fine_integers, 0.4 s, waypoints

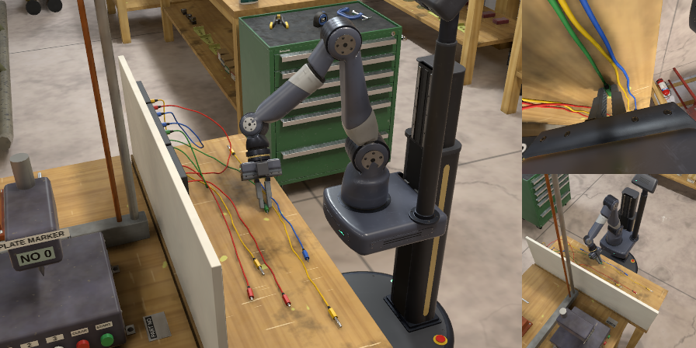R 405 62 16, 8 57 -81, -99 14 0, 11. Base. Camera 890 1478 1051, -27 -80 -53, -94 33 -3
40528,6176,1564,-17216,19774,5524,1138,0,0,0

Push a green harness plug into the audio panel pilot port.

40728,5631,4968,-16231,20457,5225,0,1,7,3
